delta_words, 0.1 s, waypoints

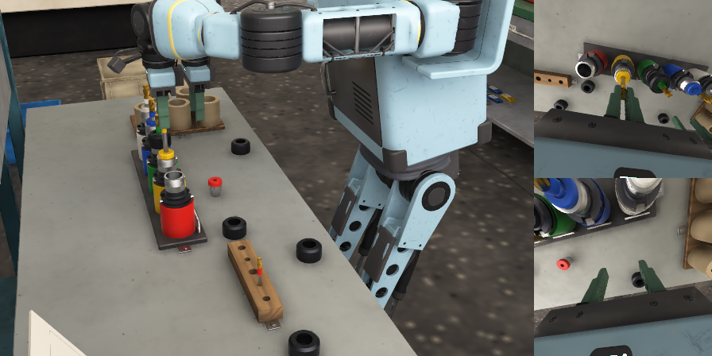R -171 585 1421, -1 100 0, -31 0 95, 54. L -212 507 1176, 0 100 0, -25 -1 97, 9. Base. Camera 727, 0 48 88, 100 0 0

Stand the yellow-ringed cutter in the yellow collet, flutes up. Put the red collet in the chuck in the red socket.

R right 0 tipaway 0 L down 4 tipaway 0 close 8 B500500500
